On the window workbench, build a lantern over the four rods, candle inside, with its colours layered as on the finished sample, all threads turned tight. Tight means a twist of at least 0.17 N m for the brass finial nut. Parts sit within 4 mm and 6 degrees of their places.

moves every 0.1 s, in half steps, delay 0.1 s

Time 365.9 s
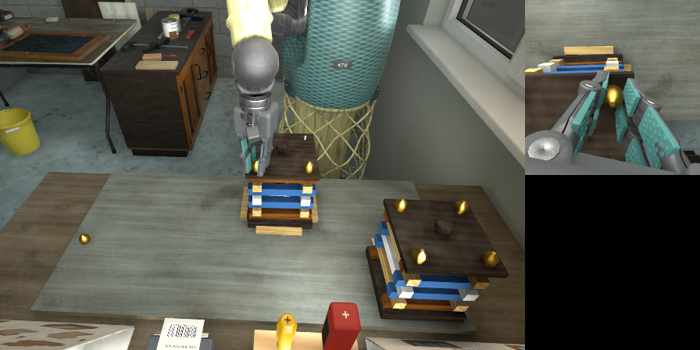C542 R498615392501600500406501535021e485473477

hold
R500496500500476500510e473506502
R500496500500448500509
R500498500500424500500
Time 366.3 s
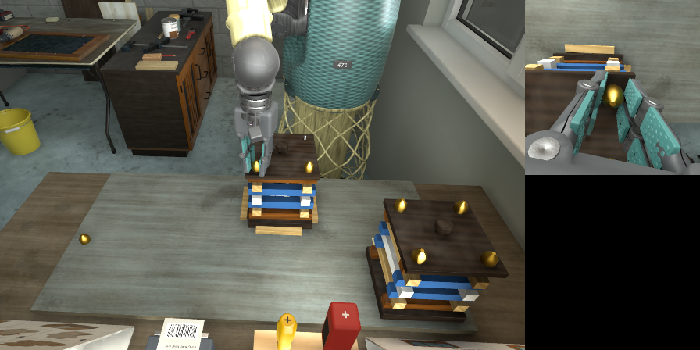C542 R498614392501600500403501524030e483474477

R502502501499408502500e424528504
R503500499499400502500
R502500501500400500500
R502500501500400500500
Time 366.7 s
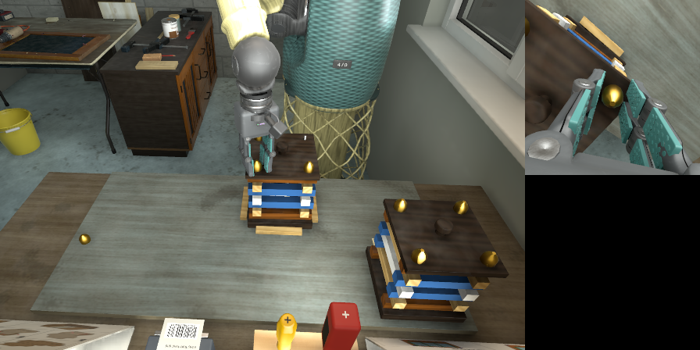C542 R498614392500600500406500465030e468479478

R500500500500400500500e424546504
R502502501500400500500
R502502501500400500500
R500500500500398500500e439548499
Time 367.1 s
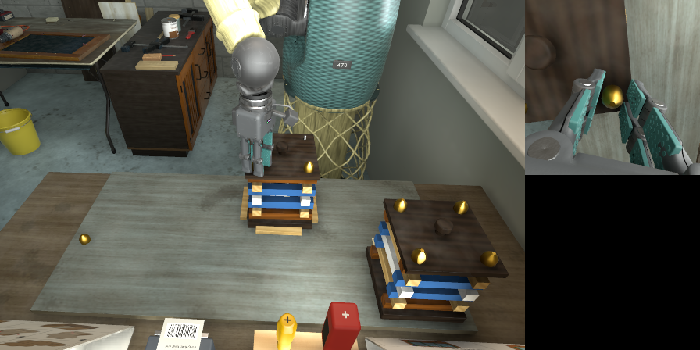C542 R498614392500600500464500407030e452488479

R502500501500398500500
R502500501500400500500e446548499
R502500501500400500500
R500500500500400500500
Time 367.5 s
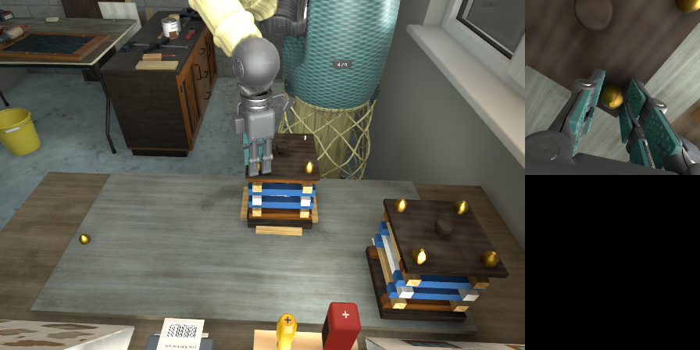C542 R498614392500600500538500408030e439499479

R500500500500400500500e461546499
R502500501500400500500
R502500501500398500500
R502500501500398500500e471540498
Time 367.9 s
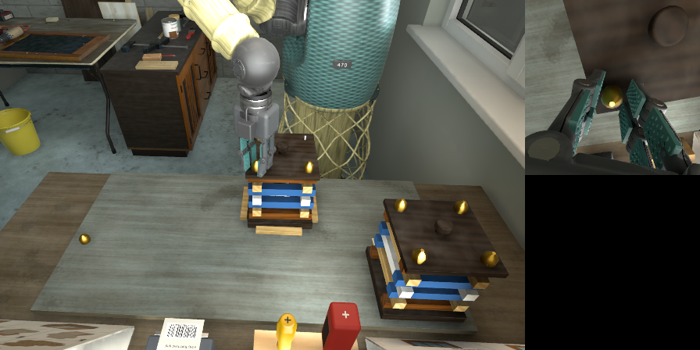C542 R498614392500600500591500459030e431508478

R502500501500402500500
R500500500500418500500
R501500498500444500470
R503500499500494500500
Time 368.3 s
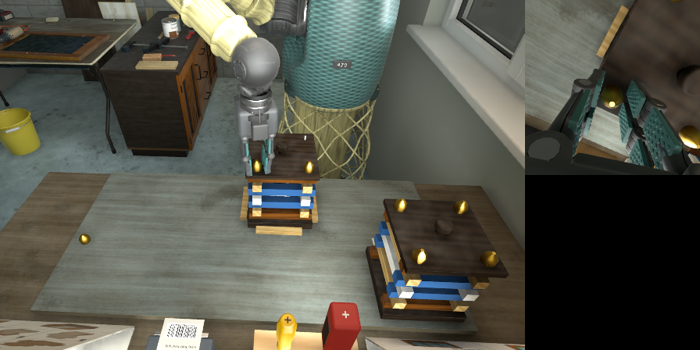C542 R498614392500600500597500524030e426515478

R502500501500540500500e503492502
R503500502500562500500
R503500502500564500500
R503500502500560500500
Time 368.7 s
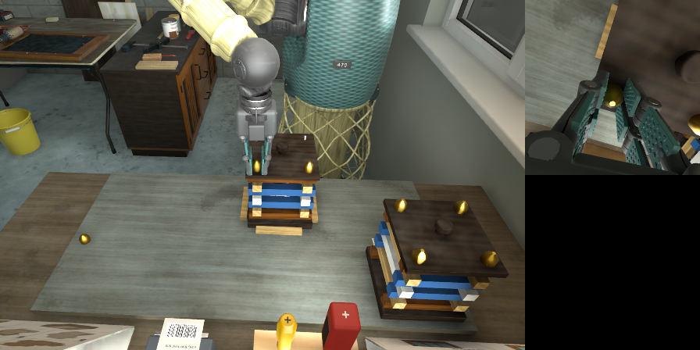C542 R498614392500600500600500497021e427514478

R502500501500556500500
R502500501500554500500e511484502
R502500501500552500500
R502500501500540500500
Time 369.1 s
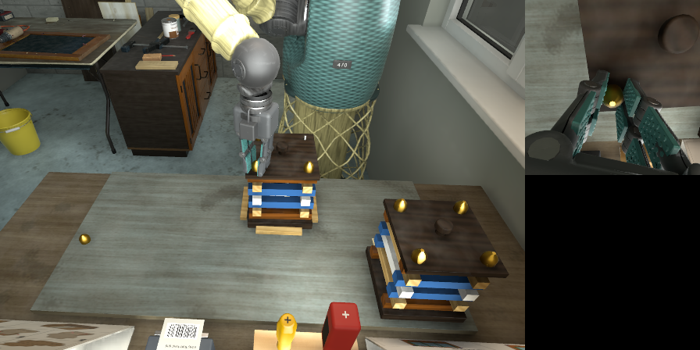C542 R498614392500600500591500458021e430509478

R502500501500490500500 B500500500
hold
hold
hold
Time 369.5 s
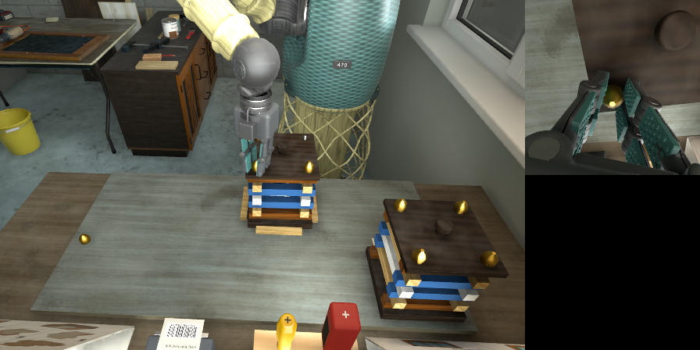C542 R498614392500600500591500457021e431509478

hold
R500500500500498500515
hold
hold
hold
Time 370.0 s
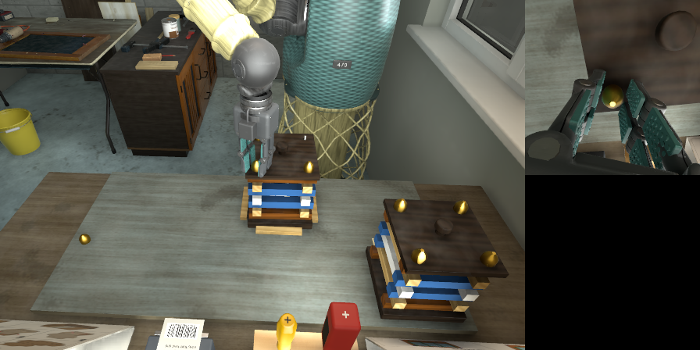C542 R498614392500600500591500458029e430509478

R502492501
R500466500
R492440497500502500506e493486522
R464434494500512500500e483490534
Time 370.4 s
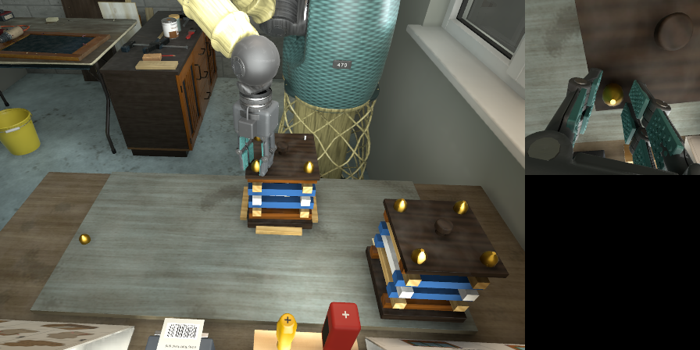C542 R498612392500600500591500458036e430508479

R430452491500520500500e473498540
R407488486500524500500e466512535
R398522486500524500500e465524525
R398540486500524500500e467530519
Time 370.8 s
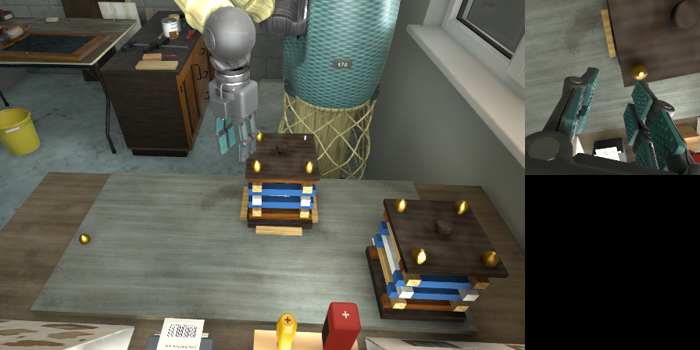C542 R485602390500600500585500447042e425507487

R401544485500524500500e470532514
R403548486501524503500e472532511
R401550485501526503500e474534507
R403548486499526502500
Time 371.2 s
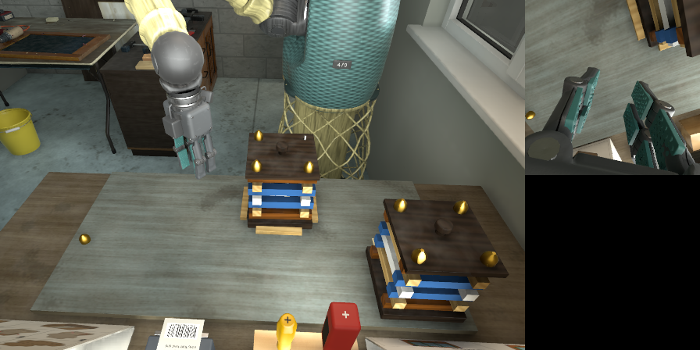C542 R462612386501600500574500433042e418515490

R401548488499524502500
R401548488499524502500
R403548486499524502500e481536500
R404548484499524502500e482536498
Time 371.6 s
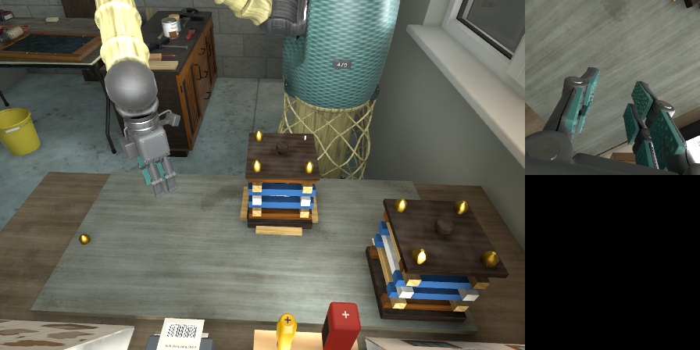C542 R441622383501600500560500420042e413522491

R403550486499524502500e484536495
R403548486499524502500e488536490
R404548487499524502500
R404548487499524502500
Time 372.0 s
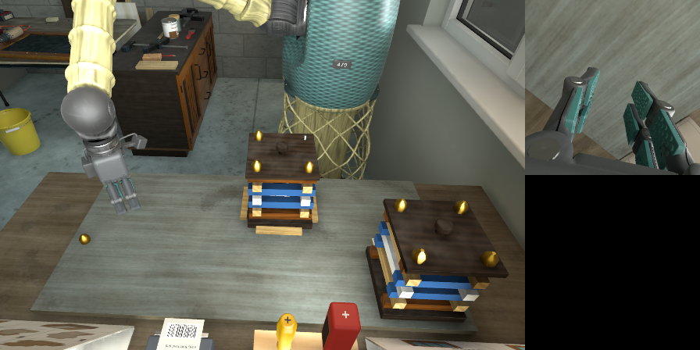C542 R419633380501600500544500410042e410530490

R405548485499524502500
R410548486499524502500
R419546487499522502500e496542481
R440540491499516502500
